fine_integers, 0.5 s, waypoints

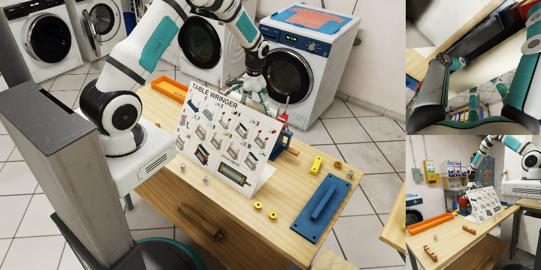R 639 -48 174, 0 -1 -100, 100 1 0, 57, tips 0 -28 145, 111 -36 130, 24 33 150, -24 33 150, -112 -36 129. Base. Camera -219 -546 879, 56 50 -67, 66 -75 -1
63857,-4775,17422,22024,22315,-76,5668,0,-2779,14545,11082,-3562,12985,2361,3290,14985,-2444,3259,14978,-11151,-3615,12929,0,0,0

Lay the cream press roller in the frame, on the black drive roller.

63778,-4737,17429,22015,22310,-82,8823,0,-4227,14507,11194,-3591,12882,3372,4666,14918,-3457,4637,14911,-11198,-3638,12878,2,-5,-2
